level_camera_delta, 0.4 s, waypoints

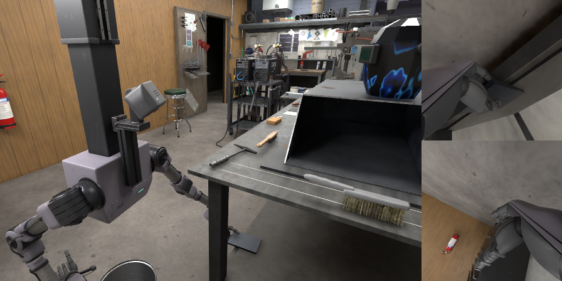R -716 951 901, -63 -41 66, -36 91 23, 96, tips 15 -12 123, 26 105 124, 5 106 125, -16 106 122, -40 102 103. L 166 1090 1203, 79 -14 -60, -11 -99 9, 28, tips 15 -25 124, 22 -68 125, 5 -69 125, -13 -69 122, -33 -70 110. Base. Camera 1097, 0 35 94, 100 0 0

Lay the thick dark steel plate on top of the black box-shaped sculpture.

R500500500 L501499499500500500496t500497500i500503500m500505500r500505500l501505500 B500500500
